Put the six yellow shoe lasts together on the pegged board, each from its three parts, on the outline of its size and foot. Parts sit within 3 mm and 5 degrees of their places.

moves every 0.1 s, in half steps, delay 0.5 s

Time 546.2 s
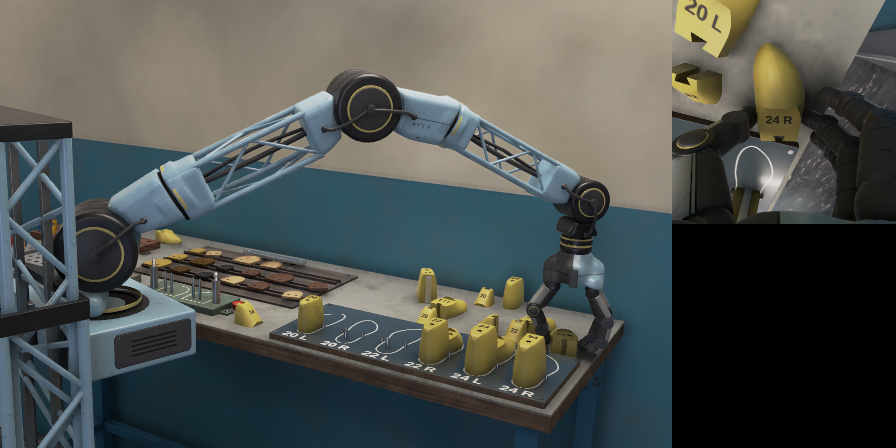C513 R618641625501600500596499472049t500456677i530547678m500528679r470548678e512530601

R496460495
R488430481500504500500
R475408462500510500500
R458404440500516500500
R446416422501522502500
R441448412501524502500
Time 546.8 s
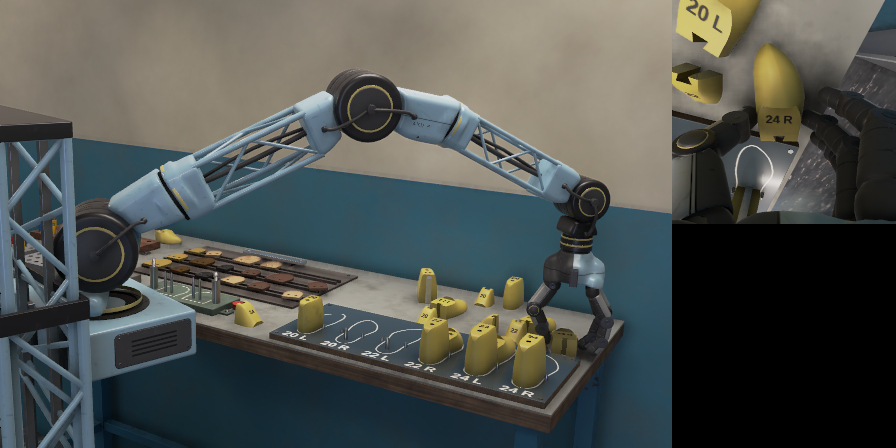C513 R618639625501600500596499472048t500458676i530547678m500529679r470548678e511528600

R440476410501524502500
R446496422501520502500
R457498436501516502500
R473500460499510503500
R485498479499506503500
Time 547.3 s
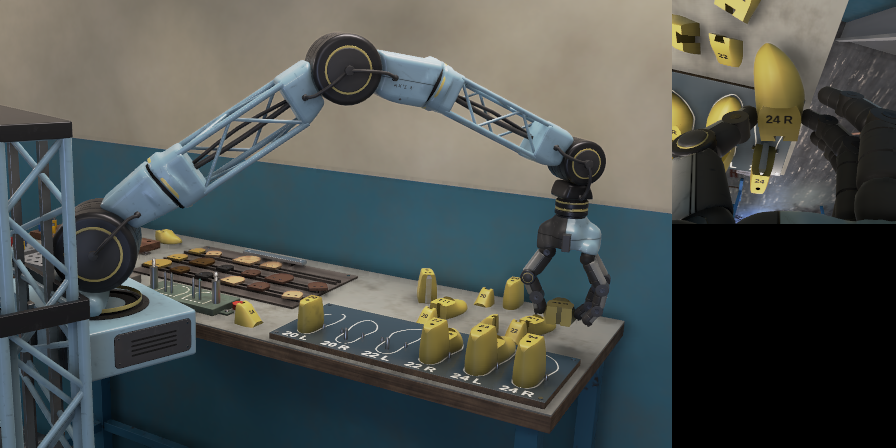C513 R609619611501600500591499460048t500458676i530547678m500529679r470548678e499509593

R494500495
hold
hold
hold
R498504501501500497500
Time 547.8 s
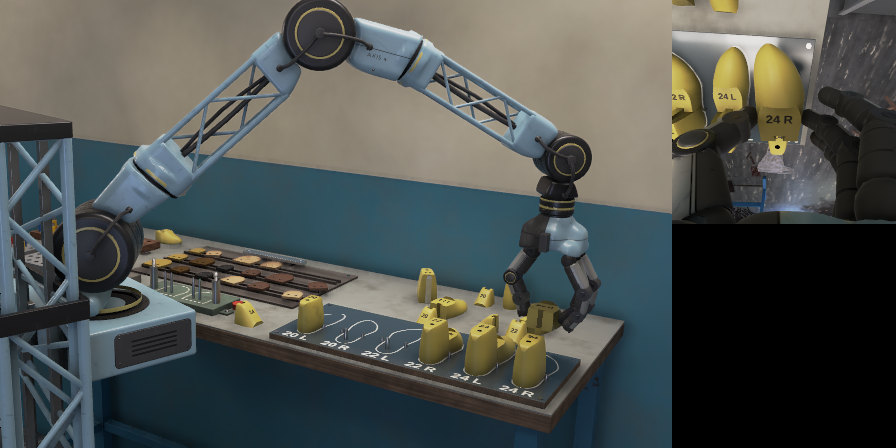C513 R598617595501600501585500447048t500458676i530547678m500530679r470548678e492501588

R497508499503502495500
R497512499
R498514501501500497500
R498516501e505504490
R497518499e505504490
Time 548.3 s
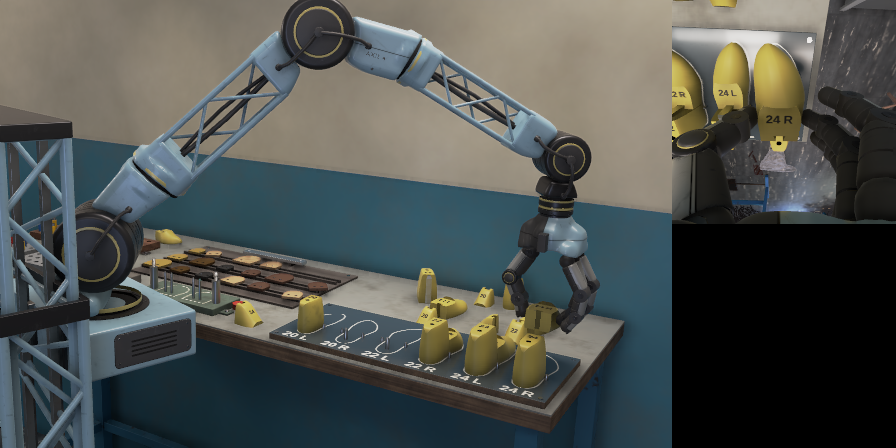C513 R598618595500600500585500447048t500458676i530547678m500530679r470548678e492501588

R499522498
R500530500
R500534500
R499536498
R499536498
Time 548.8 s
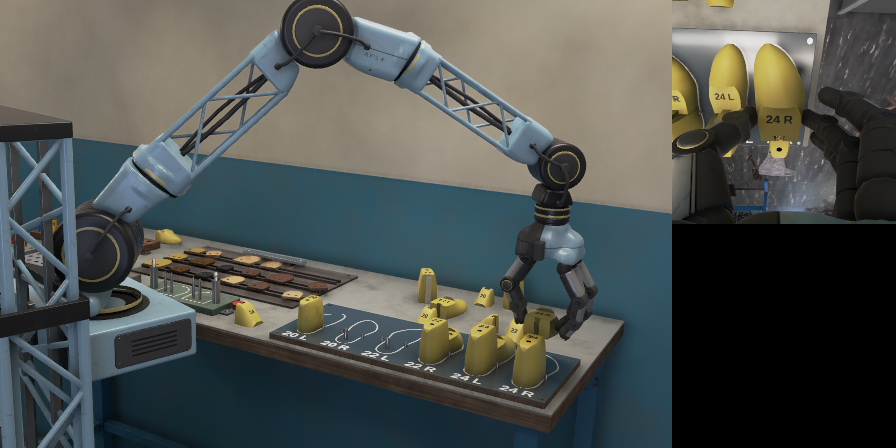C513 R597621595502600501584499446048t500458676i530547678m500530679r470548678e493501586

R499536498
R499534498502502499500
R500530500
R500522500
R501516502
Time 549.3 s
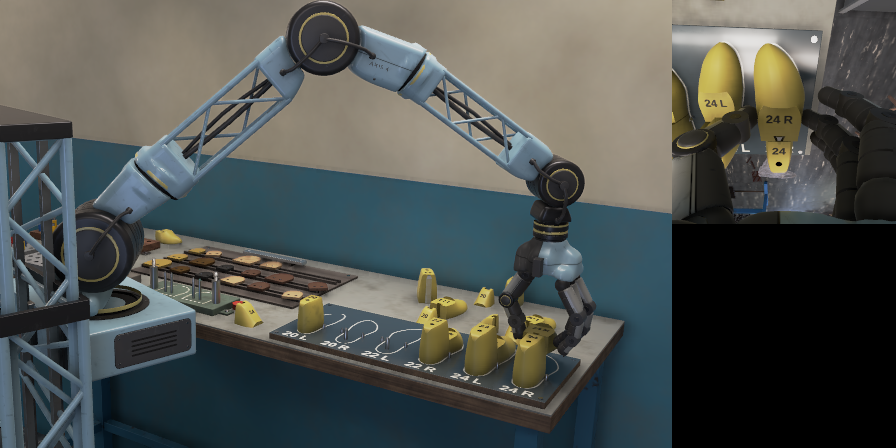C513 R597630594502600501584499446048t500458676i530547678m500530679r470548678e496504587

hold
R500502500
hold
hold
Rt500501500m500497499
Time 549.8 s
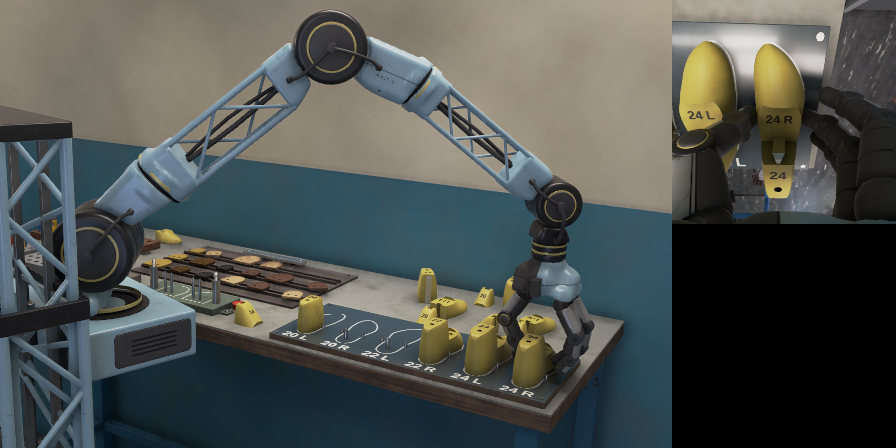C513 R597637594502600502584499445048t500458676i530547678m500530679r470548678e498507586

Rm500498500
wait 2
Rt500495500m500502500
hold
Rt500495500
R500502500
Rt500499500m500501499
Rt500501500
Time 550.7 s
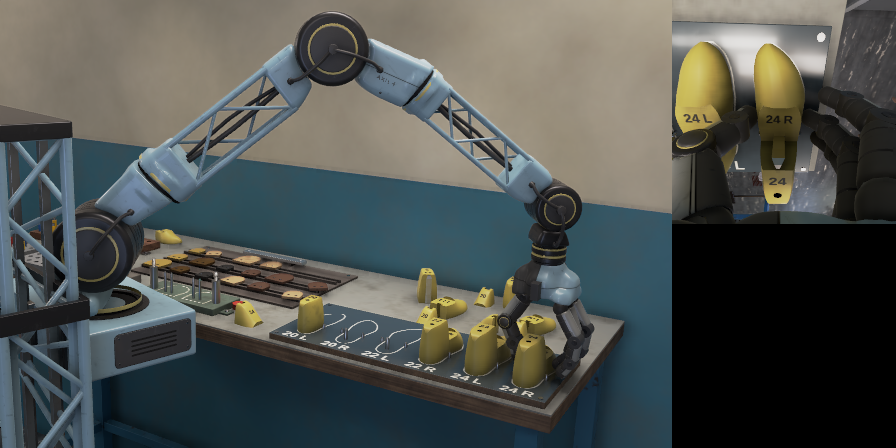C513 R597638594503600502584499445051t500456676i530547678m500531679r470548678e498507586

hold
Rm500501500
Rm500501500
hold
hold
R500480500
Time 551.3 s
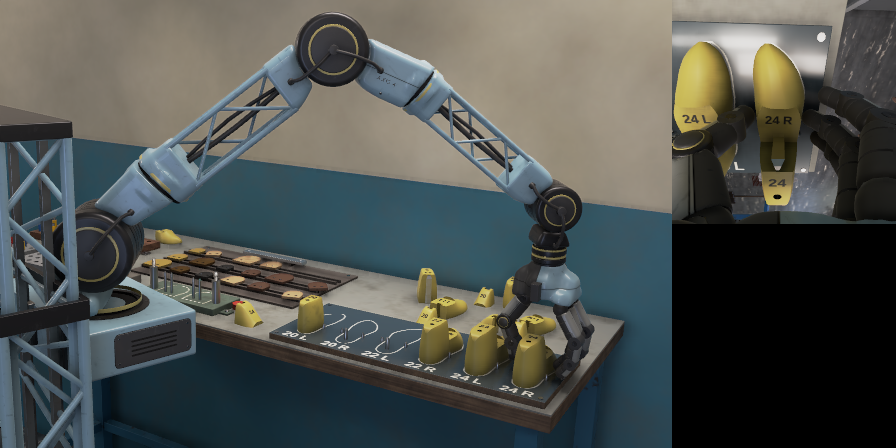C513 R597638594503600502584499445058t500453676i530547678m500534679r470548678e498507586

R501460502
R498436507498496501500
R496428514498488501500
R491446538500468500500
R484472564501446502500
R481494592499424503500
R477500608498412501500
R473500615498406501500
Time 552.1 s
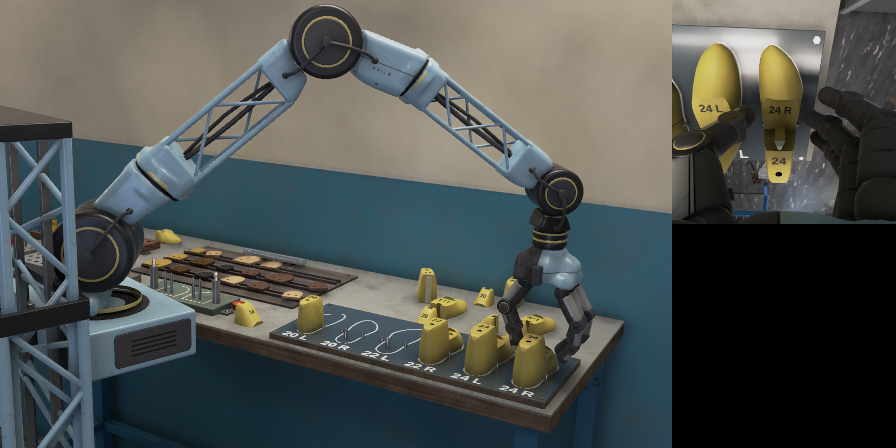C513 R597629595503600502585499447058t500453676i530547678m500534679r470548678e496504587

R473500615498404501500
R473500615498404501500e507508515
R473502613500408500500
R477514600500418500500
R481530581500432500500
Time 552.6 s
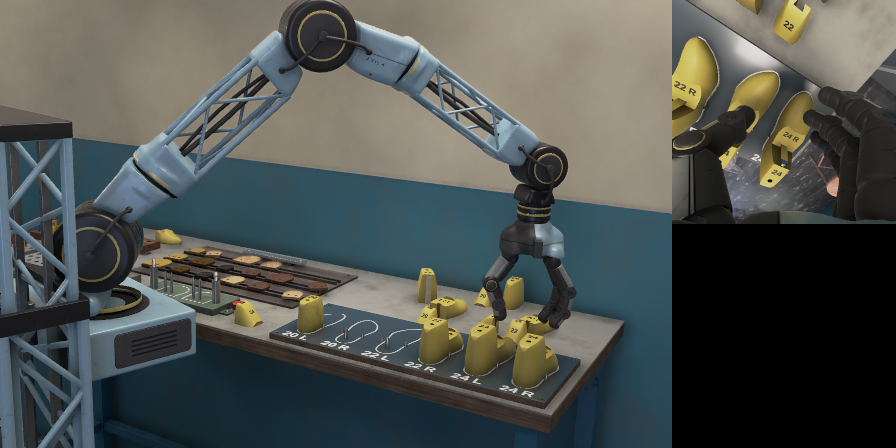C513 R592624618501600501599499512058t500453676i530547678m500534679r470548678e493501591

R489538552500456500500
R493534525502478499500
R498520507
hold
hold
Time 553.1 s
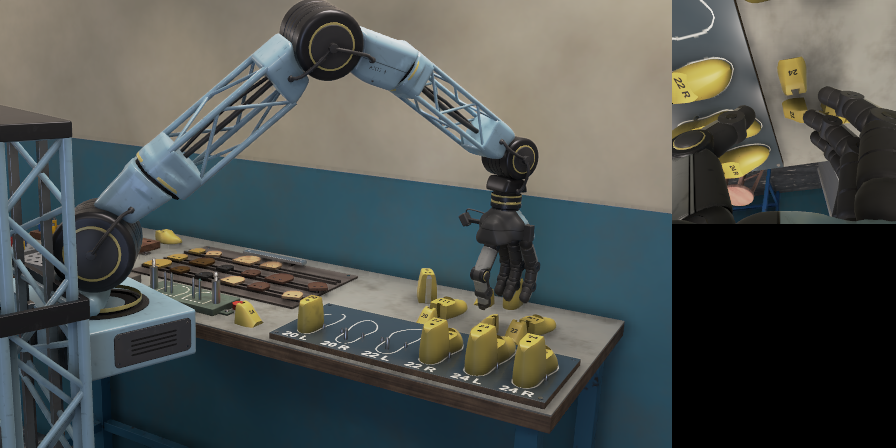C513 R585627645500600500563500577058t500453676i530547678m500534679r470548678e495505596

hold
hold
R500516500499500498500t500502500i500498500m500503500r500498500
R498534501t500505500i500495500r500495500
R498546501t500505500i500491500r500491500
R500546500t500505500i500495500r500495500
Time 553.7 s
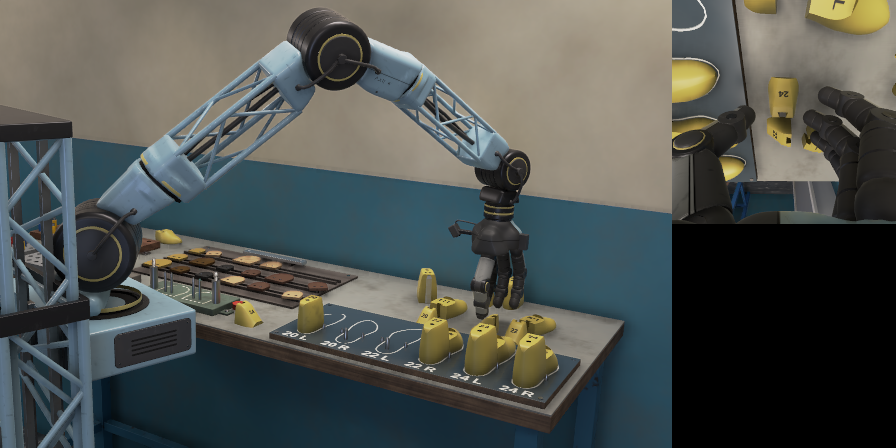C513 R585631648500600501555499583058t500453676i530547678m500534679r470548678e497507596

R499536498t500505500i500495500r500495500
R500526500t500503500i500499500m500499500r500499500
R500510500t500507498i500496499m500497499r500496499
Rt500501500i500498500m500501500r500497500
Rm500501500r500498500
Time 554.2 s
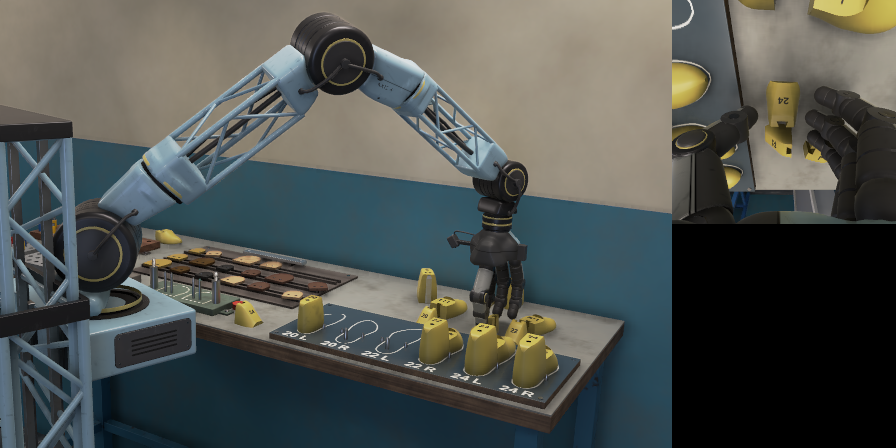C513 R585639648501600500555499583056t500457676i530541678m500537679r470541678e499510598

Rm500502500
Rt500506500m500490500
hold
hold
hold
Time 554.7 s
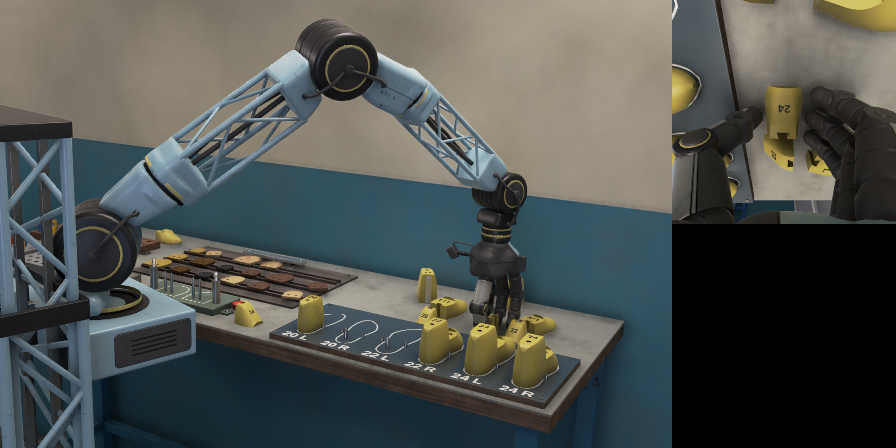C513 R585643648501600500555499583052t500461676i530538678m500536678r470537678e501511598

Rt500503500m500497499
Rt500505499m500495499
Rt500506499m500493498
Rt500506499m500492498
Rt500506499m500491498
Rt500506498m500490497
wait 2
R500482500
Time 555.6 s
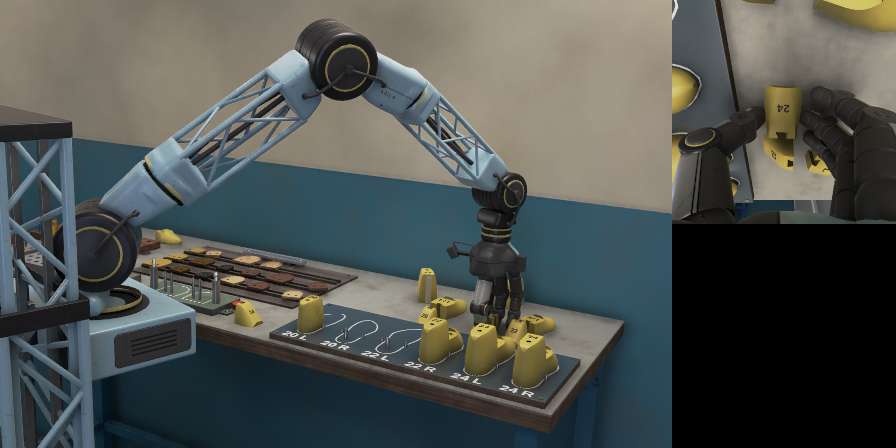C513 R585643648501600500555499583038t500467676i530538678m500528678r470537678e501511598

R500460500
R501428496500504500500
R502410485500512500500
R508408458500532500500
R512420431500552500500
R516450405501574502500e477474474
R520478389501588502500e485484473
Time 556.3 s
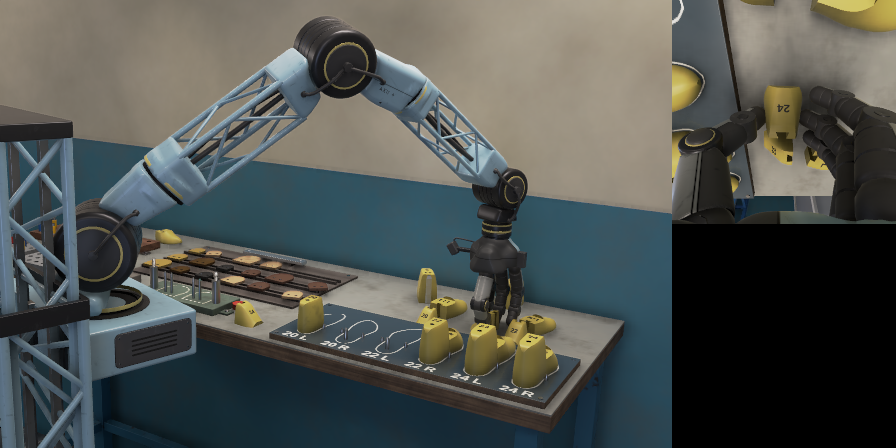C513 R585638648501600500556499583037t500467676i530538678m500528678r470537678e498508597

R521498380500594500500e492490475
R521498380500594500500
R519498379500594500500
R520500383498592501500
R518500398498582501500
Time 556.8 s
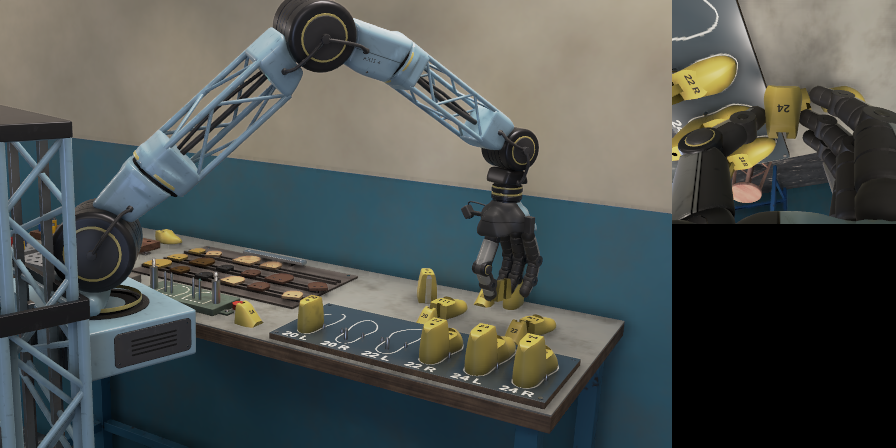C513 R587619632501600500585499552037t500467676i530538678m500528678r470537678e490499592

R514500418500566500500
R508500445500542500500
R504500472499522498500
R501500491497508499500
hold
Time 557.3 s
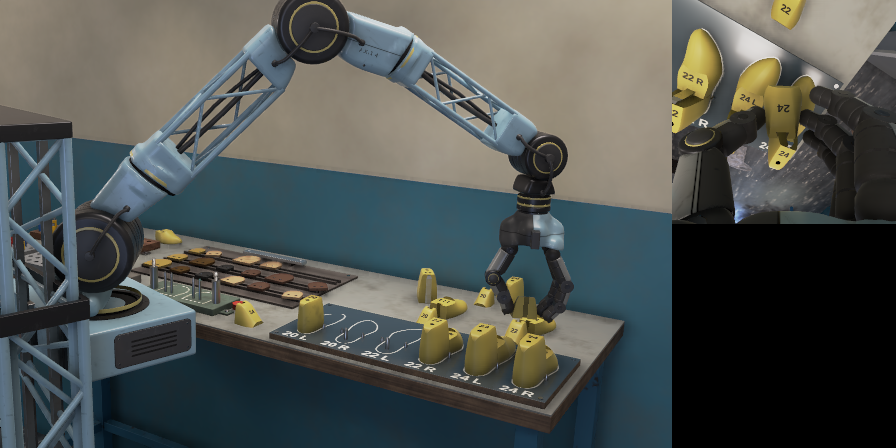C513 R593619602501600500596499472037t500467676i530538678m500528678r470537678e490498587

hold
hold
hold
hold
R501504502502500499500
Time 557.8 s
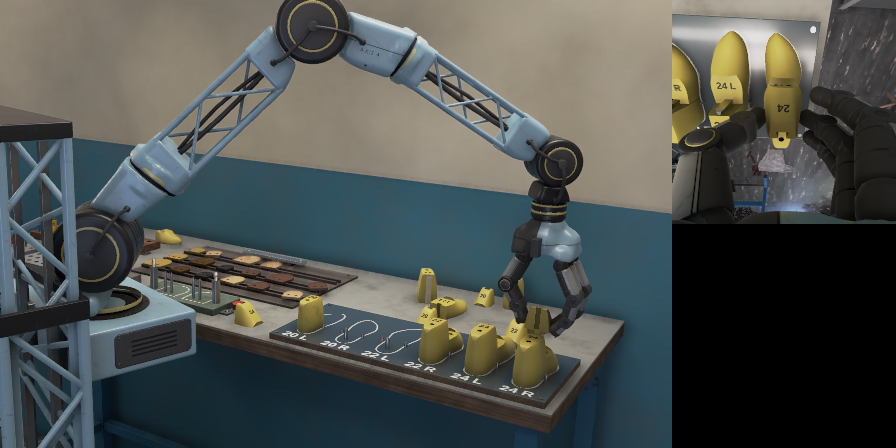C513 R595619592501600499585498447037t500467676i530538678m500528678r470537678e490499586

R499510503
R498516501
R499518498
R499520498
R499524498
R497532499
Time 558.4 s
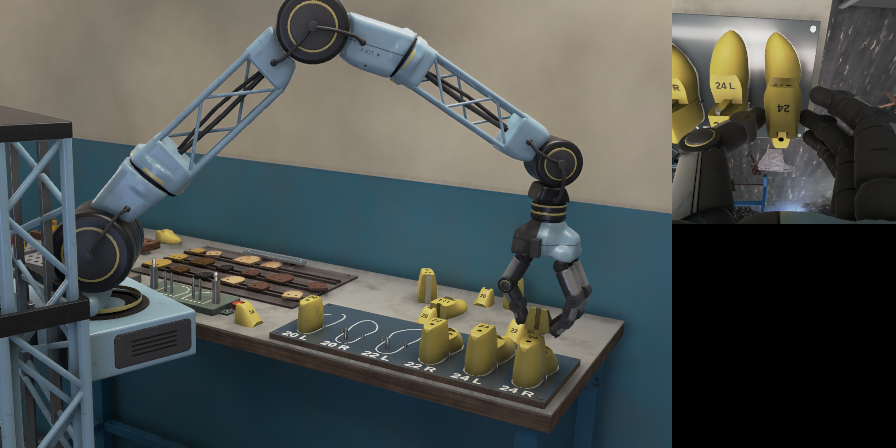C513 R595620592502600500585499447037t500467676i530538678m500528678r470537678e491499586

R497536499
R499534498
R500524500
R500512500
hold
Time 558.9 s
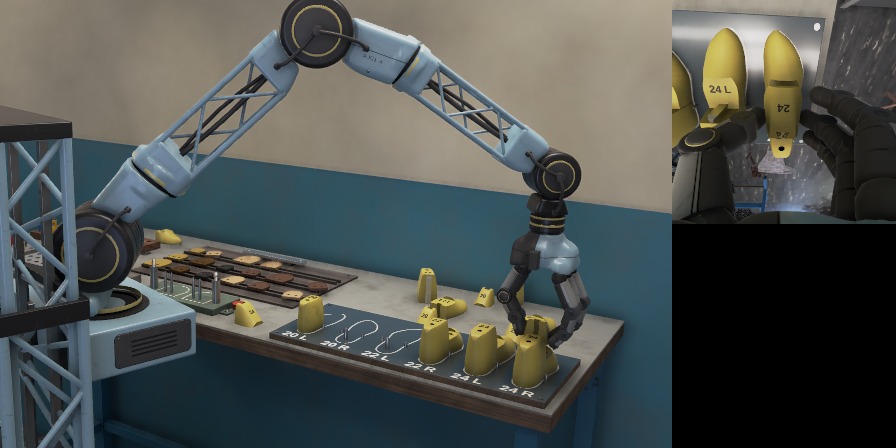C513 R594625592502600500585499447037t500467676i530538678m500528678r470537678e492500586

Rt500500501m500498500
hold
Rt500495500m500509500
Rt500493499m500510499
Rt500491498m500510499
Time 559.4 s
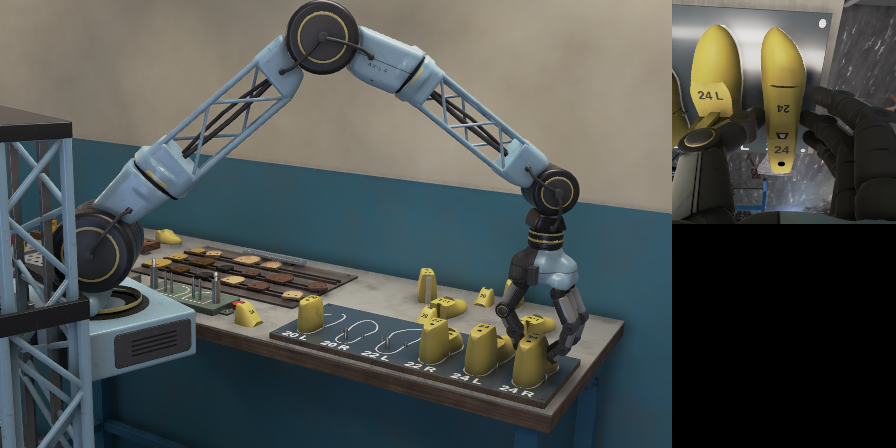C513 R594631592502600500585499447038t500466676i530538678m500528678r470537678e494503587

Rt500497500m500507500
Rt500502500m500502500
hold
hold
hold
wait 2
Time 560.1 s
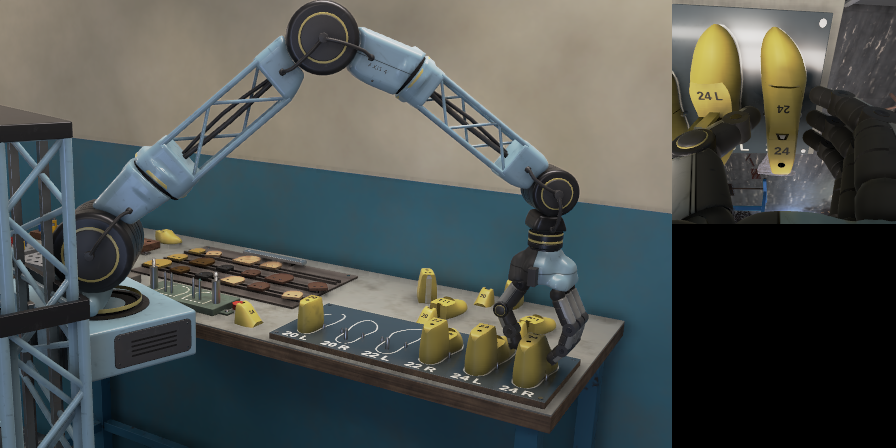C513 R594632592502600500585499447057t500459675i530538678m500539678r470537678e494503587

R500482500t500496500i500502500r500502500
R501462502
R500444506
R501442516501502502500
R511460543501504502500
R519482574500508500500
R524500604500512500500e518524545
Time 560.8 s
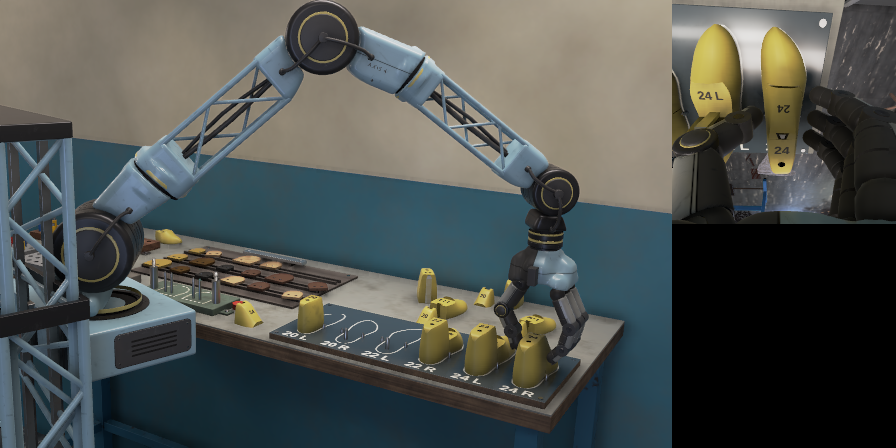C513 R594629592502600500585498447055t500461675i530538678m500539678r470538678e493501587

R529500621500516500500e523532554
R531500626500516500500
R532502630500516500500
R530510629500516500500
R531520625500516500500
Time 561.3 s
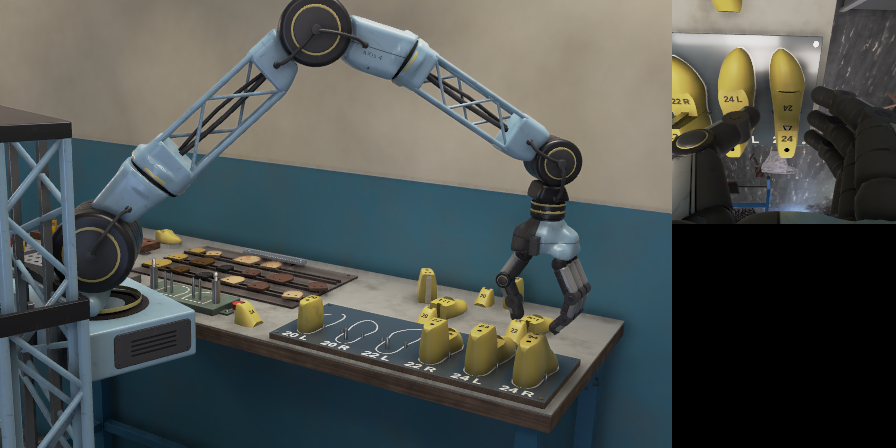C513 R597620603501600500582499443057t500459675i530539678m500539678r470539678e493502593

R526544611500514500500
R520562592500512500500
R514560558
R507542529501504497500
R502520508
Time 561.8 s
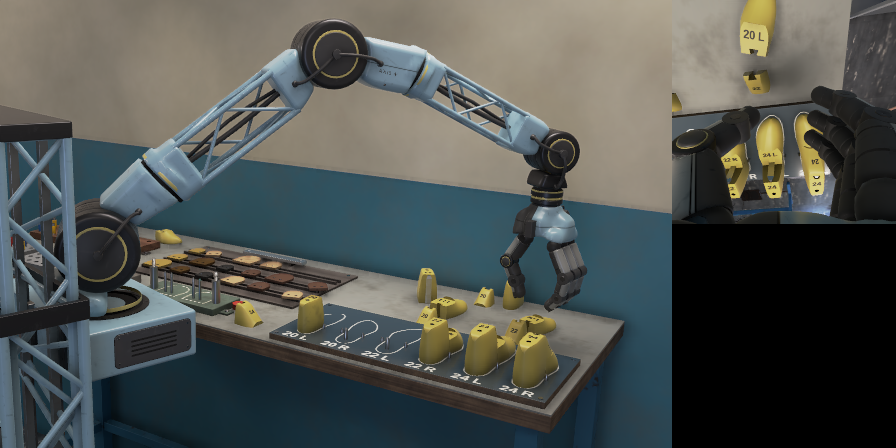C513 R605621635501600500573499432057t500459675i530539678m500539678r470539678e500514610

hold
hold
hold
hold
hold
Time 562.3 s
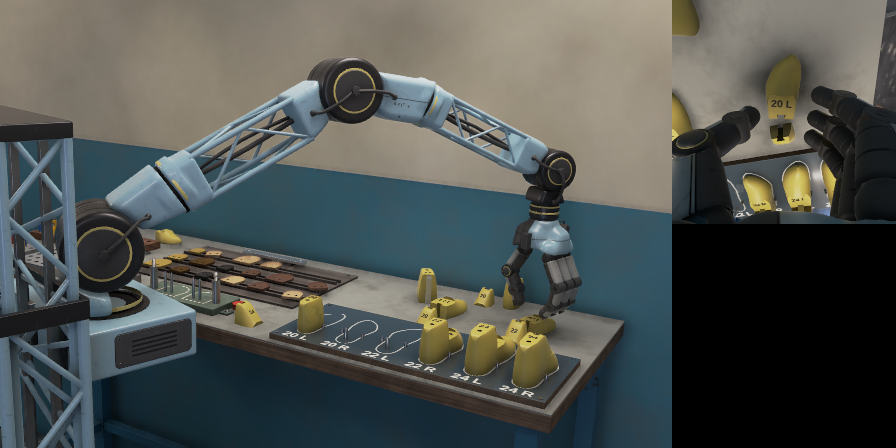C513 R608633652500600499568499426057t500459675i530539678m500539678r470539678e505526619

R498514501
R497528499500498500500
R497540499
R500538500
R500530500
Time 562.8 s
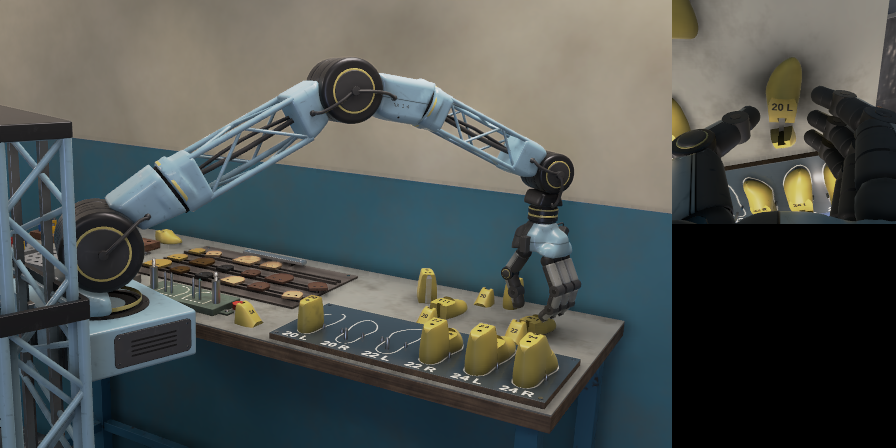C513 R609633652501600500568499427057t500459675i530539678m500539678r470539678e504525619

R500520500
hold
R500504500
hold
hold
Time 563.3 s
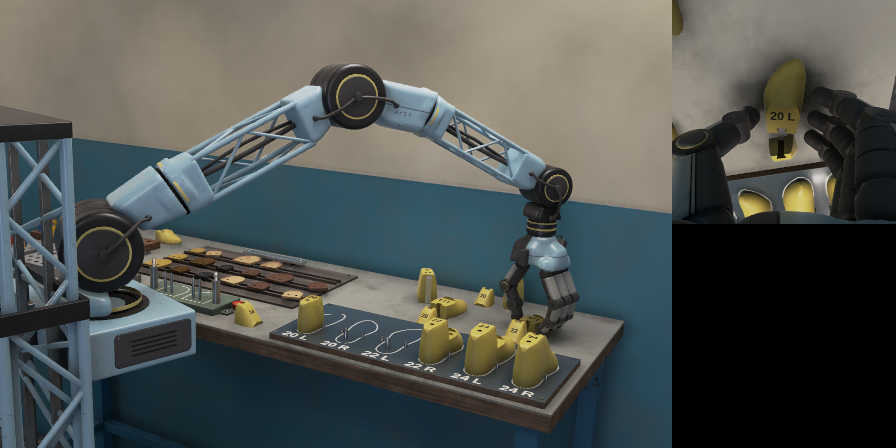C513 R608642652501600500569499427057t500459675i530539678m500539678r470539678e506529619

Rt500509500m500490500
hold
hold
hold
Rt500504500m500494500
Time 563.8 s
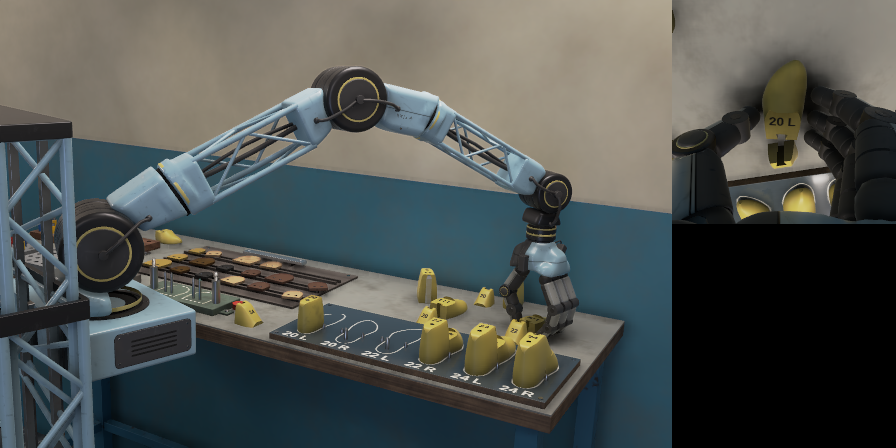C513 R608643652501600500568499427057t500459675i530539678m500539678r470539678e506529619

Rt500506501m500492500
Rt500507501m500490500
Rt500508500m500488499
Rt500509498m500487497
Rt500509497m500486496
hold
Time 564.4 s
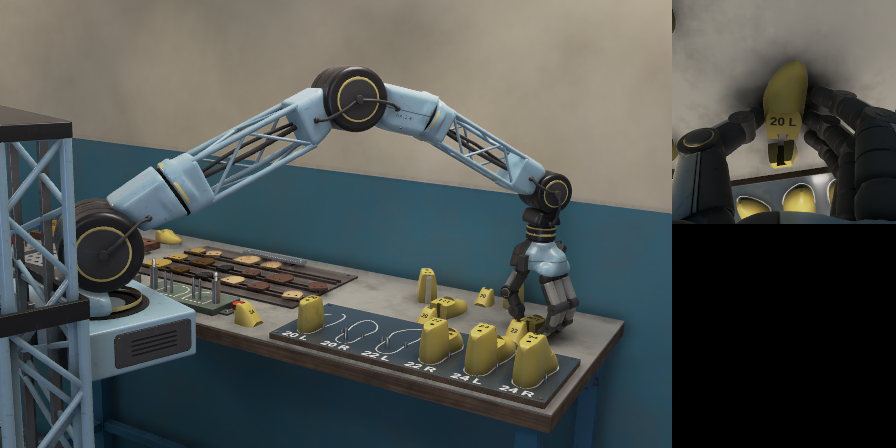C513 R608643652501600500568499427042t500466676i530539678m500531679r470539678e506529619

hold
R498482501
R492460500
R473428500500498500500
R448410500500496500500
R418418498501494502500
R397438499501494502500
R382466499501492502500e421406481
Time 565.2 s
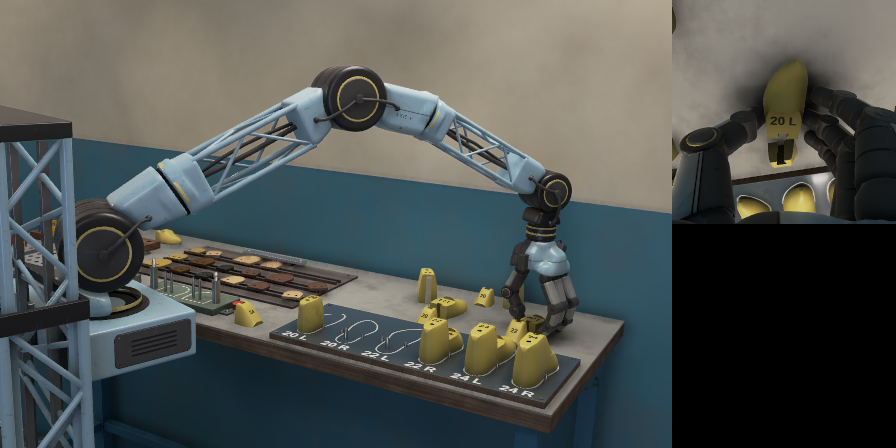C513 R608641652501600500568499427040t500467677i530539678m500530679r470539678e505527619

R373484502498490501500e421414483
R368498499498490501500
R368500501501492502500
R370500499501492502500
R370498499499490503500
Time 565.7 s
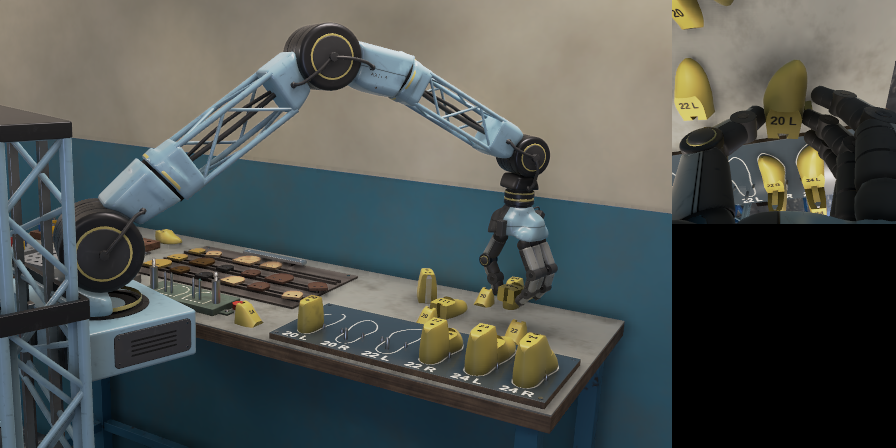C513 R590623652501600500571499430040t500467677i530539678m500530679r470539678e488504616

R370500501499490503500
R368498501501490502500
R370498499501492502500
R370498499499492503500
R370500501499492503500
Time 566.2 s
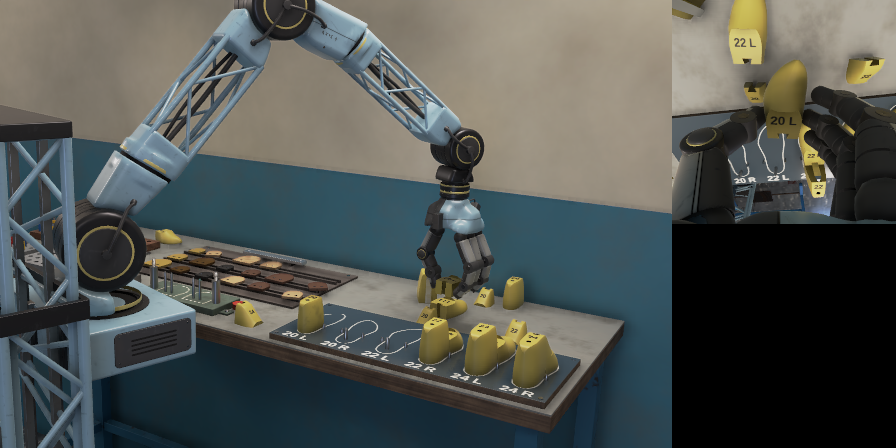C513 R557622652502600500577499436040t500467677i530539678m500530679r470539678e467486612

R372500500501490502500
R384498498501492502500
R403498499500494500500
R435500501499496503500
R466500500499496503500
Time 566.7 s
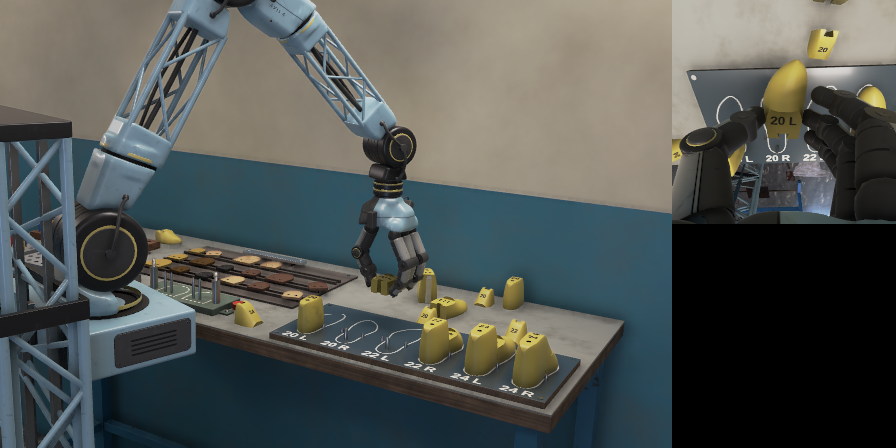C513 R523622651501600500582499443040t500467677i530539678m500530679r470539678e447475607

R490500501
hold
hold
hold
R499504498503502497500
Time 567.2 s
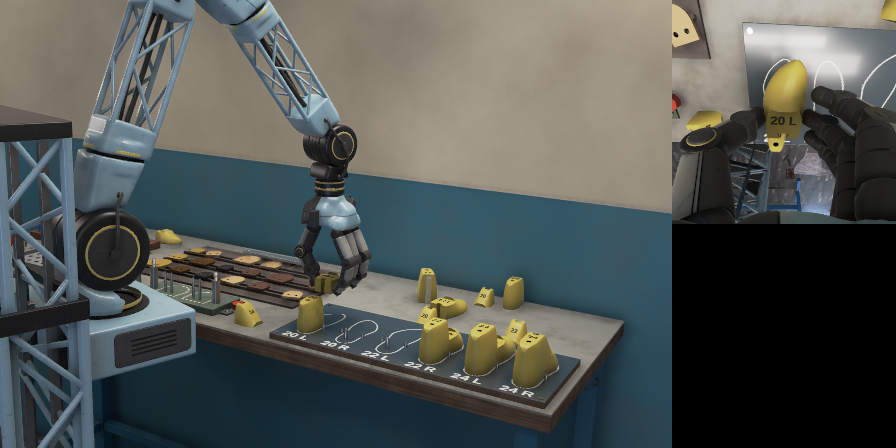C513 R499622651502600500585499447040t500467677i530539678m500530679r470539678e435470602

R499506498506502494500
R497512497
R499516498
R500518500
R499518498
